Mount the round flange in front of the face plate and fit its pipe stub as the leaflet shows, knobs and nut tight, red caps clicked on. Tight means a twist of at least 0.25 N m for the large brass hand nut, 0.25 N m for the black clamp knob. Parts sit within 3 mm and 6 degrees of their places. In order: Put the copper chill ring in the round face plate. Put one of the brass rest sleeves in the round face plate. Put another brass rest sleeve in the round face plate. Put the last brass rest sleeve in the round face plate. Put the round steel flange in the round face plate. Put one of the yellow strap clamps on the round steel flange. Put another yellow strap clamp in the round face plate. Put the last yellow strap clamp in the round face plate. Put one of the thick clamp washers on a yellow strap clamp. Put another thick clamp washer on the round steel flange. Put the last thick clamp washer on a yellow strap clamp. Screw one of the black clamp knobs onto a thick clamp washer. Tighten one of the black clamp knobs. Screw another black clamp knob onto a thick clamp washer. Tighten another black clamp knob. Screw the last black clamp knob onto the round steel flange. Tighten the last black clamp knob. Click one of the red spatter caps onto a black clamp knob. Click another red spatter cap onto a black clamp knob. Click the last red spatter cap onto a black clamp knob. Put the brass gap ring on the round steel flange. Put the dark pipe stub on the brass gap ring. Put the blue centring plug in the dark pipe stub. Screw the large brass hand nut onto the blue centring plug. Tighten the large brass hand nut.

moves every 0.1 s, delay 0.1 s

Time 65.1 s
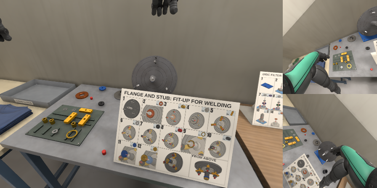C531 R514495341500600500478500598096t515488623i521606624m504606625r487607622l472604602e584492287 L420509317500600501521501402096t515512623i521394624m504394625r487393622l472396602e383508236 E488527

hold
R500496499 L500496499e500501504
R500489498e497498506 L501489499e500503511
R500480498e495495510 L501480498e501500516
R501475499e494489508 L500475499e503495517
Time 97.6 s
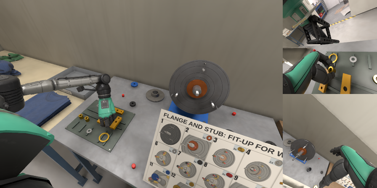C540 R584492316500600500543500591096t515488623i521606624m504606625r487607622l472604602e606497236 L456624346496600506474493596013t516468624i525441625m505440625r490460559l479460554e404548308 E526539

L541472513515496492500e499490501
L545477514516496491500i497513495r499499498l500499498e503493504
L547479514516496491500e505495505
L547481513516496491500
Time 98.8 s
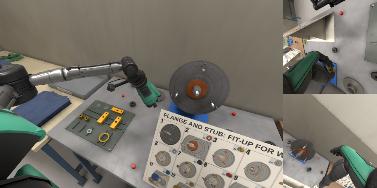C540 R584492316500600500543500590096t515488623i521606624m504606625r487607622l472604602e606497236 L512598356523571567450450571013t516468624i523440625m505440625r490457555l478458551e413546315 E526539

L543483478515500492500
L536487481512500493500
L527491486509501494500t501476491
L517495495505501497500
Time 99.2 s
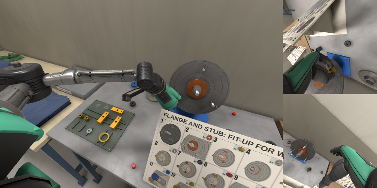C540 R584492316500600500543500591096t515488623i521606624m504606625r487607622l472604602e606497237 L531589348530551580443442558013t516468624i523440625m505440625r490457555l478458551e423548320 E526539

L510499501503500499500
L505501503501500499500
hold
hold
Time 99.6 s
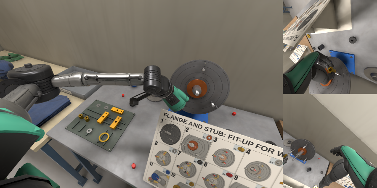C540 R584492316500600500543500591096t515488623i521606624m504606625r487607622l472604602e606497236 L535589347532547582442441557013t516468624i523440625m505440625r490457555l478458551e425549321 E526539

hold
hold
L501501503
L503502507
L503503507501501500500
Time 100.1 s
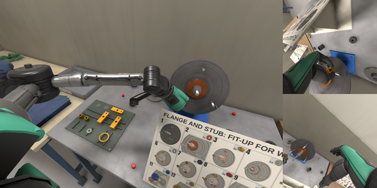C540 R584492316500600500543500591096t515488623i521606624m504606625r487607622l472604602e606497237 L536589348532547582442441557013t516468624i523440625m505440625r490457555l478458551e426549321 E526539

L503502505
L502502505
L502502505
L502502504
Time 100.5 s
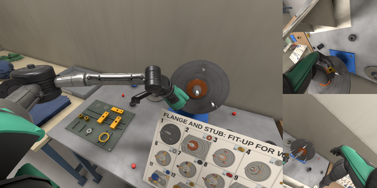C540 R584492316500600500543500591096t515488623i521606624m504606625r487607622l472604602e606497237 L537590351533547582443441557013t516468624i523440625m505440625r490457555l478458551e427550321 E526539

L502502504
L502501503
L501500502t500477491i498514495
hold
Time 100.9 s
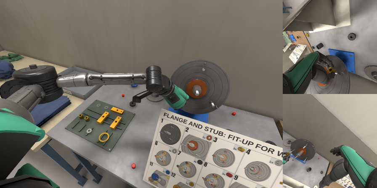C540 R584492316500600500543500591096t515488623i521606624m504606625r487607622l472604602e606497236 L538591352533547582443441557013t515468624i524440625m505440625r490457555l478458551e428550321 E526539

hold
hold
L503503506
L506506512
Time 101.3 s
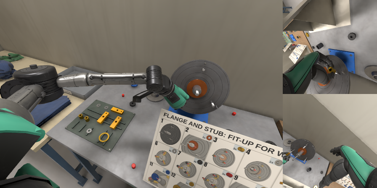C540 R584492316500600500543500591096t515488623i521606624m504606625r487607622l472604602e606497237 L538591353533547582443441557013t514468624i524441625m505440625r490457555l478458551e428550321 E526539

L508510518
L510511521
L510510521t503477492e512500503
L509508518
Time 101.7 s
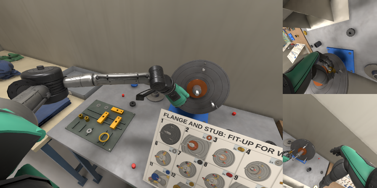C540 R584492316500600500543500591096t515488623i521606624m504606625r487607622l472604602e606497236 L541595361533547582443441557013t514468624i524441625m505440625r490457555l478458551e433552322 E526539

L506506514500500499500
L504505510
L503503507
L502502505t504476491
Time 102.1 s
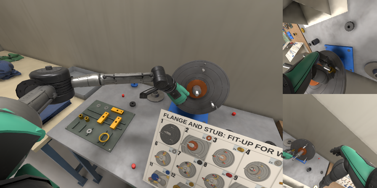C540 R584492317500600500543500591096t515488623i521606624m504606625r487607622l472604602e606497237 L544598366533547582443441557013t514468624i524441625m505440625r490457555l478458551e436552323 E526539

L501501502
hold
hold
hold
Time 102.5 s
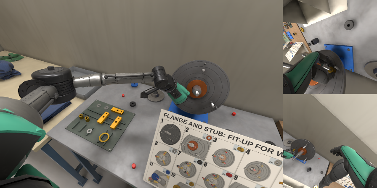C540 R584492316500600500543500591096t515488623i521606624m504606625r487607622l472604602e606497237 L545599367533547582443441557013t515468624i524441625m505441625r490457555l478458551e436553323 E526539

Lt501488497i498507498m500506498
Lt499500500i500500501m500500501
Lt500501500i500499500m500499500
Lt500501499i500499499m500498499
Lt500501499i500498499m500498499
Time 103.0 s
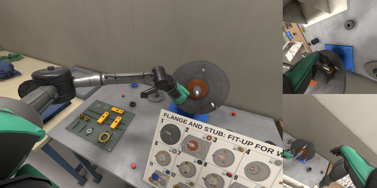C540 R584492316500600500543500591096t515488623i521606624m504606625r487607622l472604602e606497237 L545599367533547582443441557016t515470624i524440626m505439626r490457555l478458551e436553323 E526539

Lt500502500i500497500m500497500
Lt500508500i500489500m500492500r500502504l500501503
Lt500510501i499487500m500489501r500501503
Lt500507500i499491500m501491500r500502506l501502506
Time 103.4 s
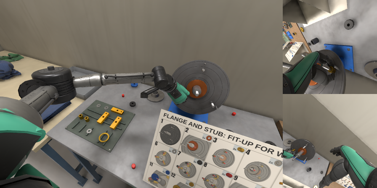C540 R584492316500600500543500591096t515488623i521606624m504606625r487607622l472604602e606497236 L545599367533547582443441557029t515476624i524432625m505433625r490458558l478459552e436553323 E526539

L500500500r500501504l500501504
Ll500500503
Lr500500502l500500502
L496496492r500500502
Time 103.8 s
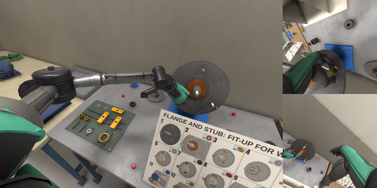C540 R584492316500600500543500591096t515488623i521606624m504606625r487607622l472604602e606497237 L545599367533547582443441557040t514480624i524426626m506426625r490459562l478460557e436553323 E526539

L490489479r500500502
L481485470499500501500r500500502l501500501
L472485468496500502500
L461491477492499503500
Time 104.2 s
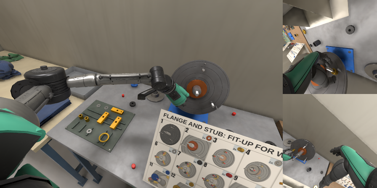C540 R584492316499600500543500591096t515488623i521606624m504606625r487607622l472604602e606497236 L539595358533548581443441558040t514481624i524426626m506426625r490459565l479460559e428550321 E526539

L452501490489499504500
L446509499488500505500
L443512502488500505500
L443511503488499505500
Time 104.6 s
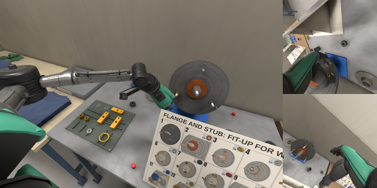C540 R584492316499600500543500591096t515488623i521606624m504606625r487607622l472604602e606497237 L519596354530561574446447565040t514481624i524426626m506426625r490459565l479460559e412547314 E526539

L444511503488499505500
L444512503488500505500
L444513504488499505500
L443513505487499506500
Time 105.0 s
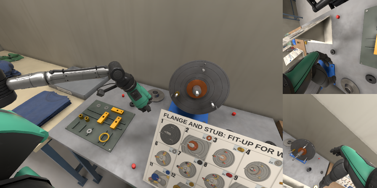C540 R584492316500600500543500591096t515488623i521606624m504606625r487607622l472604602e606497237 L495602355525574563449455573040t514481624i524426626m506426625r490459565l479460559e399543305 E526539

L444513505486499506500
L444514505486498506500
L444514505486498506500
L445515505485497506500
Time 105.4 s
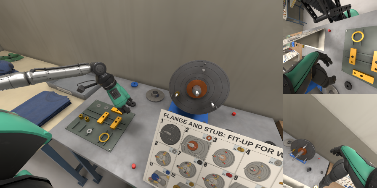C540 R584492316500600500543500591096t515488623i521606624m504606625r487607622l472604602e606497236 L471608356517586548450466580040t514481624i524426626m506426625r490459565l479460559e394541299 E526539

L446515506484497507500
L446517507484496507500
L447518508483496507500
L447518508482496508500e512507513
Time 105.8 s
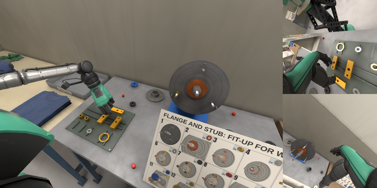C540 R584492316500600500543500591096t515488623i521606624m504606625r487607622l472604602e606497237 L448615358507596527449480584040t514481624i524426626m506426625r490459565l479460559e395542300 E526539

L448518508482496509500e517509518
L454517508485496508500
L463515505488497506500
L474512503491498505500
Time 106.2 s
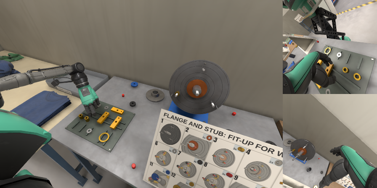C540 R584492316500600500543500590096t515488623i521606624m504606625r487607622l472604602e606497236 L427622360497600504445495584040t515481624i524426626m506426625r490459565l479460559e402546306 E526539

L485510502494499504500
L493507501
L497504501
hold
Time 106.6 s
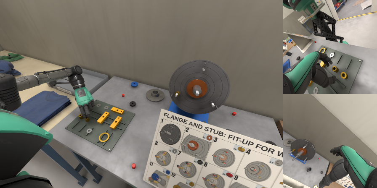C540 R584492316500600500543500591096t515488623i521606624m504606625r487607622l472604602e606497236 L421626360493600496444500583040t515481624i524426626m506426625r490459565l479460559e405549309 E526539

hold
L500500500500499500500
hold
hold
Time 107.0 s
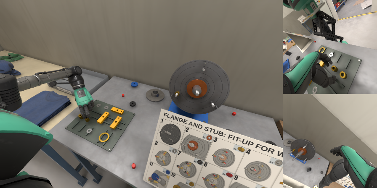C540 R584492316500600500543500591096t515488623i521606624m504606625r487607622l472604602e606497237 L421626360493600496444499583040t515481624i524426626m506426625r490459565l479460559e405549309 E526539

hold
L501502496t501499500i500501500
L502505493t501492499i500505499m500504499
L502506491t500499500i500502500m500502500
L502507492t500495500i500503500m500503500
